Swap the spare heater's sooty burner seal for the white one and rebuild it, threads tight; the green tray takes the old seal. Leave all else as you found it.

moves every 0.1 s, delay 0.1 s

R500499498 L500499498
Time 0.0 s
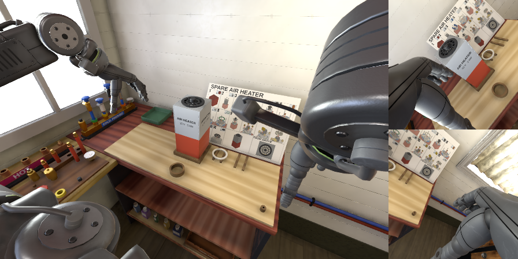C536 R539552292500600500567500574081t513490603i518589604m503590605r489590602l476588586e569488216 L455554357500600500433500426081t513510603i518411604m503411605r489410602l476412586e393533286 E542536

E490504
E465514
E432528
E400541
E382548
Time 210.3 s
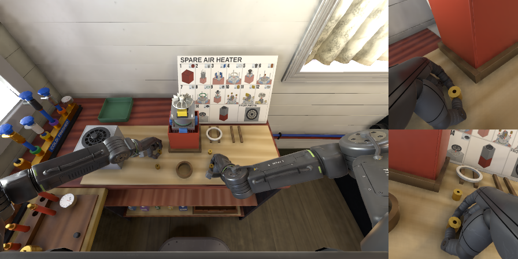C553 R516656322458590510521498598006t514526590i515551591m506537553r492535548l482534543e595581294 L464656338543590490479500402006t515474591i516449592m505462553r491465547l482465542e389591270 E500553

hold
Rt501505498i501495498r500501500 Lt500495498i500505498
Rt499500500i500499500r500500499 Lt499500500i500501500
Rt500499500i500501500r500499500 Lt500501500i500499500
Rt500498500i500502500r500499500 Lt500502500i500498500
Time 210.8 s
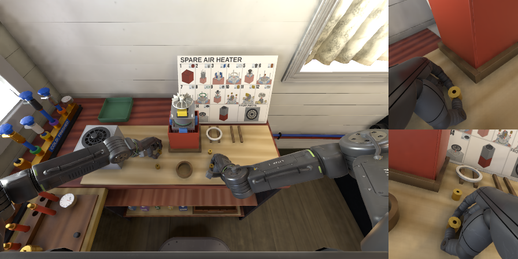C553 R516656322458590510521498598006t514526590i515551592m506537553r492535547l482534543e595581294 L464656339543590490479500402007t515475591i515449592m505462553r491465547l482465542e390591270 E500553

Rt500497500i500503500 Lt500502500i500497500
Rt500497501i500503500 Lt500503500i500497500
Rt499498500i499504500m500500501r500500501l500500501 Lt500503500i500496500
Rt500499500m500499505l500499503 Lt500501500m500501504r500500501l500501501
Rm500499506r500500504l500499502 Lm500500505r500501505l500502504
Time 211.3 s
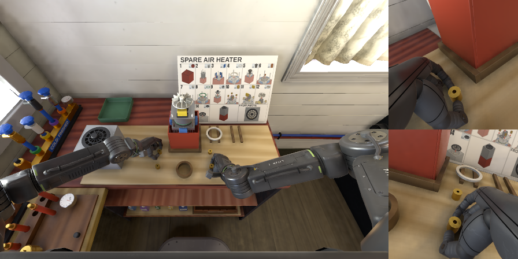C553 R516656322458590510521499598012t514522590i514556592m506537554r492534548l482534544e595581294 L464656339543590490479500402013t515478591i515444592m505462553r491465547l482465543e390591270 E500553

Rm500499506l500499505 Li499500500m500500506r500501504l500501503
Rm500500504 Lm500500505l501501505
Rm500500503r500500504 Lm500501504r500500502
R499493500 L499493499l501501503
R499481500l501500501e504488503 L499481499m500500502r500500502
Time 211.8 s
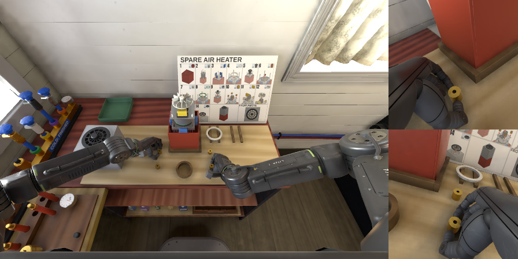C553 R516656322458590510521499598012t514522590i514557592m506536561r492534553l482533549e595581294 L464656339543590490479500402012t515478591i514443592m505464561r491466552l482467548e390591270 E500553

R500470500r500500502e505482504 L500470500r500500502l500500502
R500465499e507479504 L500465499l500500501
R501468498e506481503 L501467498r500500502
R500473499 L501472499i500500499
R500480499 L501480499
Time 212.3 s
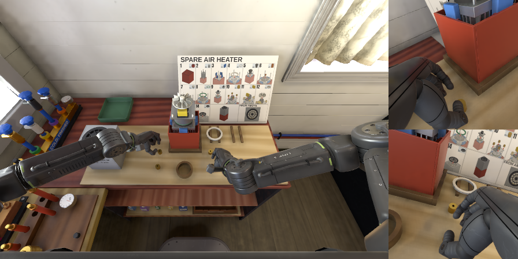C553 R516645322458590510521498598012t514522590i514557592m506536562r492534556l482533550e597574294 L464645338543590490479500402012t515478591i514443592m505463562r491466555l482467550e387587270 E500553

hold
L500494499
hold
hold
hold
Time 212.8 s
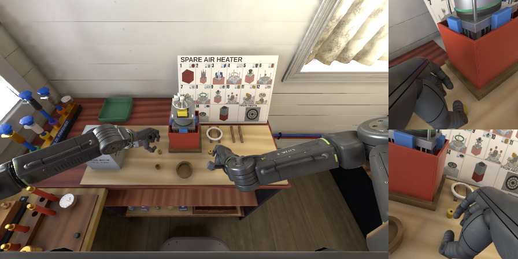C553 R516641322458590510521499598012t514522590i514557592m506536562r492534556l482533550e598572294 L464641338543590490479499402012t515478591i514443591m505463562r491466556l482467550e386585270 E500553

hold
Rt500498504i500503505m499500504
Rt500490511i500513512m499501518r500497509l500499503
Rt500477514i501525513m498519536r498510534l500500522
Rt501473509i503525507m498547538r497539546l497519539
Rt499478503i504518500m499546525r497555536l494549534
Rm500536508r499548514l494554515
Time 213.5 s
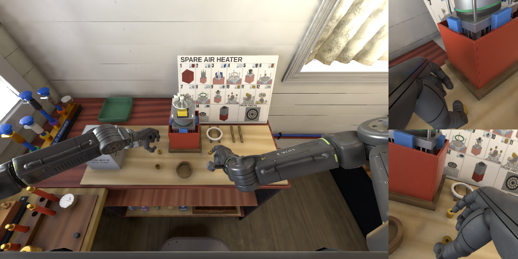C553 R516641322458590510521499598052t514502604i515581606m503552597r490541588l483532572e598572294 L464641338543590490479499402012t515478591i514443591m505463562r491466556l482467550e386585270 E500553

Rt498494499m500517500r501522500l496537498
Rr501510498l499515494
Rl500505497
Li500500501
Lt500502503i500496505m500500503
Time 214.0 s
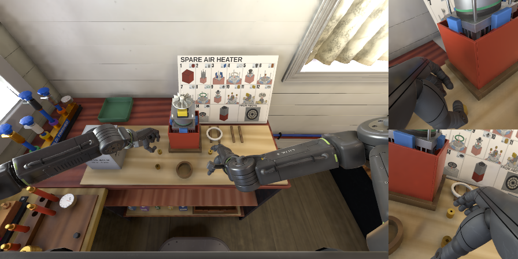C553 R516641322458590510521499598081t513489603i518589604m503589605r490589602l476587586e598572294 L464641338543590490479499402012t515478591i514443591m505463562r491466556l482467550e386585270 E500553

Lt500510510i500486512m499496519
Lt500523514i502476513m499479536
Lt499527510i503476508m500459538
Lt499522503i505483501m501450524
Lt498512498i504491498m501467507
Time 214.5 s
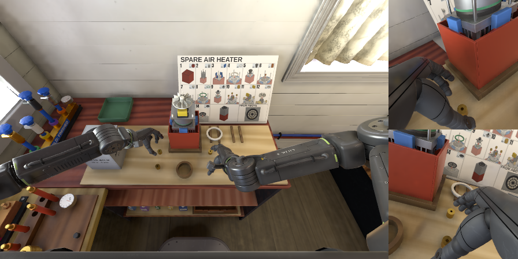C553 R516641322458590510521499598081t513489603i518589604m503590605r490590602l476588585e598572294 L464641338543590490479499402063t514502605i516416606m504437603r491466556l482467550e386585270 E500553

Lm501482500
hold
Lm500497500
Lt500499501i501499500m500501500
R500491500502495496500 L500496499t500488502i501504500m500507500
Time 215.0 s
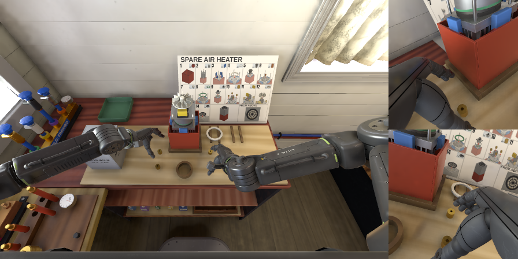C553 R516641322458590510521499598081t513489603i518589604m503590605r490590602l476588585e598572294 L464641338543590490479499402081t513510603i519414605m505410605r491466556l482467550e386585270 E500553

R499478502503487490500 L499490500500502499500t500483501i501510500m500512500
R498466504505479485500e498461511 L498483501500504499500t500486501i500510500m500512500
R498459505506474481500 L497478501500505499500t500490499i500510499m500512500
R497456504506471479500 L497473501500506499500t500495500i500509500m500511500
R497454504506471478500 L496469501500506499500t500492500i500502500m500503500
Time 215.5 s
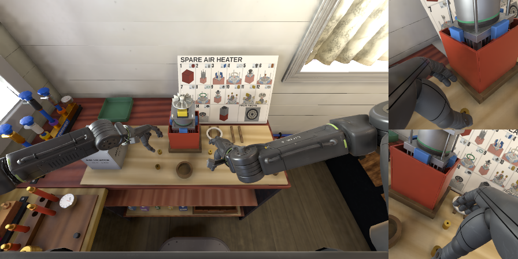C553 R516631323472596507498492600081t513489603i518589604m503590605r490590602l476588585e598562297 L463636339543589488475499403054t513493604i520427605m505426605r491466556l482467550e385582270 E500553

R497454504506471478500e491439506 L496466502500507499500t501474496i499510500m500510499r500500498l500500498
R498454504506471478500 L496464502500508499500t500499500i500501500m500501500r501500500l500500501
R497455504506471478500 L496464502500508498500t501487497i499510499m500510498r500500499l500500499
R497456504506471478500 L496463502500508498500t499512501i501498500m500499500r500500501l500500501
R495457506507471478500e481441493 L496464502500508498500
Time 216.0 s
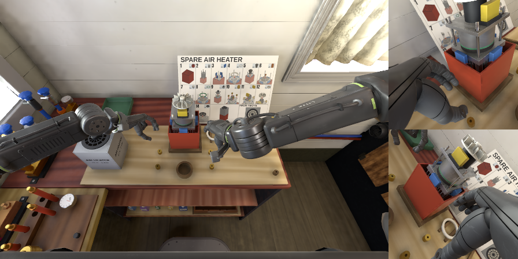C553 R515613325499600510455491589081t513489603i518589604m503590605r490590602l476588585e595539299 L461622339543589484465500406030t513479603i519436605m505436604r492466555l482467549e382576271 E500553

R492460508508471478500e477443492 L496464502499508499500m500496501
R488464511512473480500e475454494 L496465502500508499500
R484469515518475484500e477468497 L496467502499507499500
R480474518522476487500e479481501 L497468502500507499500
R477478522525476488500 L497470502500506499500
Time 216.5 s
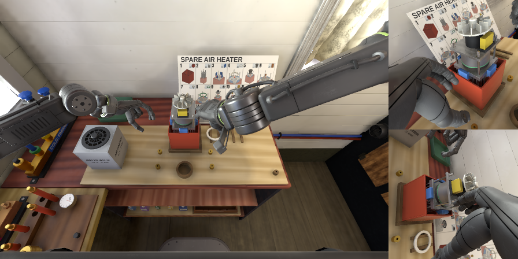C553 R512598330519594530424495564081t513489603i518589604m503590605r490590602l476588585e586518297 L459608341543588479456500410043t512488604i520432605m505433605r492466555l482467550e382571272 E500553

R475480524526477489500 L498473501500506499500
R474481525527477489500 L498474501500505499500e501492505
R474482525527477490500 L498476500499505499500e502491507
R474482525527476490500 L498478500499505499500
R475483526527476490500 L498480500500504499500
